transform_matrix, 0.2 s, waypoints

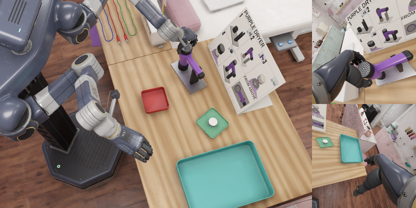R 473 -135 391, 0 0 -100, 100 0 0, 96, tips 15 -12 123, 21 106 124, 4 106 125, -13 107 122, -28 104 102. L 498 443 186, -1 0 -100, -55 -83 1, 66, tips 15 -6 124, 21 -87 126, 4 -87 125, -12 -87 122, -28 -90 109. Base. Camera 643 -412 1450, -13 39 -91, 94 34 1
right matrix: 0.000 1.000 -0.003 0.473 1.000 0.000 -0.002 -0.135 -0.002 -0.003 -1.000 0.391; gripper: 0.096; thumb: 0.015 -0.012 0.123; index: 0.021 0.106 0.124; middle: 0.004 0.106 0.125; ring: -0.013 0.107 0.122; little: -0.028 0.104 0.102
left matrix: 0.835 -0.550 -0.014 0.498 -0.550 -0.835 -0.001 0.443 -0.011 0.009 -1.000 0.186; gripper: 0.066; thumb: 0.015 -0.006 0.124; index: 0.021 -0.087 0.126; middle: 0.004 -0.087 0.125; ring: -0.012 -0.087 0.122; little: -0.028 -0.090 0.109
base: 0.000 0.000 0.000

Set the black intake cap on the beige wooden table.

right matrix: 0.000 1.000 -0.002 0.474 1.000 0.000 -0.001 -0.135 -0.001 -0.002 -1.000 0.391
left matrix: 0.524 -0.852 -0.006 0.497 -0.852 -0.524 -0.005 0.444 0.001 0.008 -1.000 0.186; ring: -0.012 -0.088 0.122; little: -0.028 -0.089 0.109
